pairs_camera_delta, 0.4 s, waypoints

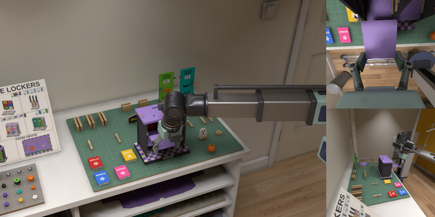R 11 140 1485, -11 66 74, 92 -21 33, 73. Base. Camera 1095, 1 -82 -57

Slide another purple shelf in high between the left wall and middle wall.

position x=-4 y=-6 z=+8 rotation rx=+0.2 ry=+0.0 rz=-0.2 grip=-9 | base forward=+0 left=+0 turn_left=+0.0
